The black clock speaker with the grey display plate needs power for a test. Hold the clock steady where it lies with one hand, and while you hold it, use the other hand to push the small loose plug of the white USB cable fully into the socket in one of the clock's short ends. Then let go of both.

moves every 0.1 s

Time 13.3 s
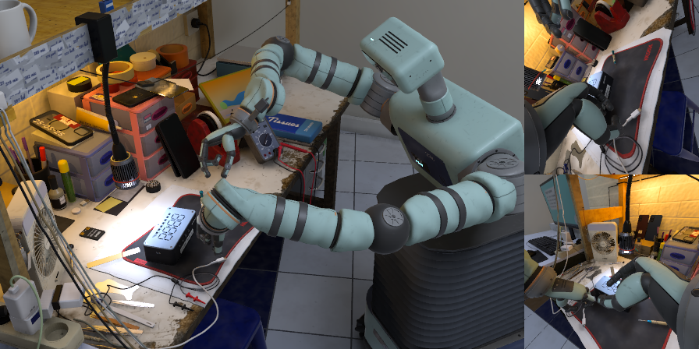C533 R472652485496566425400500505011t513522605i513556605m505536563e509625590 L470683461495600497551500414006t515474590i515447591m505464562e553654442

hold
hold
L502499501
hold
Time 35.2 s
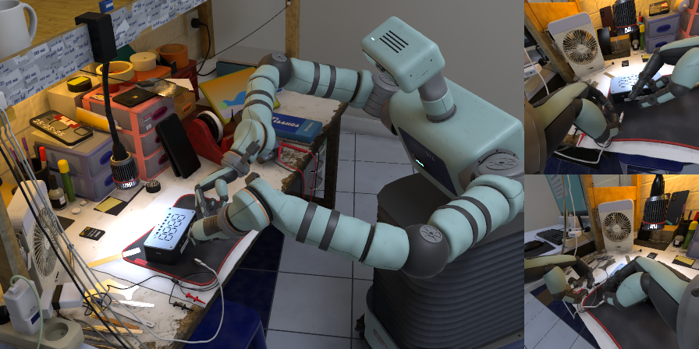C533 R470669470504562422400504499002t509528603i518549607m505537561e506633578 L470676458498588547599495513001t515471590i515451591m506464560e565652425

R496487524499497500500t501493500i498509499 L498502499492486496500m500500502
R496486525499496500500t502498500 L497503500491486496500m500499502
R497486525499496501500t502500501i499502499 L497503500491485496500
R497485526499497501500i499500500 L498503501491485496500
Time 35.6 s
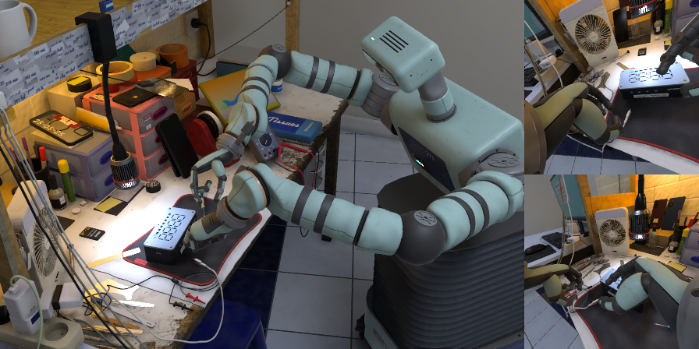C533 R468664481507561421400503493013t511522603i516557606m505537563e507631589 L468678457495594535593492536006t515474591i515447591m506464562e563647428

R496485525500497501500i498500500 L499504502491486496500
R496486525499496501500 L499504502491486496500
R497486524499496500500t501500500i498499499 L498505502491485496500
R497486524499497500500 L498506503491485496500
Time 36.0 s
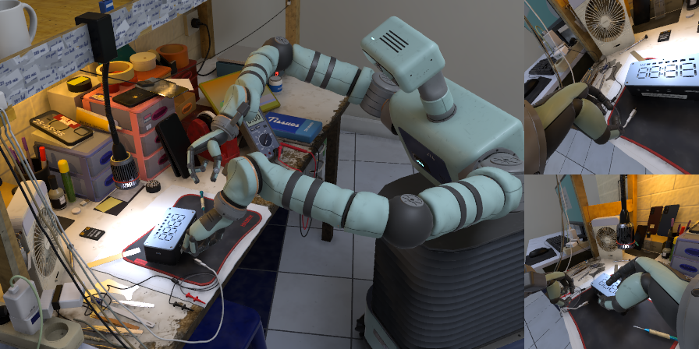C533 R465658492511560421401502488012t511522604i514557606m505537563e509630600 L467681457495598521582492557006t515474591i515447591m506464562e559644434

R497486522499497501500e506497516 L499507504491486496500
R498488520499497501500 L499508503491486497500
R499489518500497500500 L500508503491487497500
R499491515500498500500 L500510503492489497500
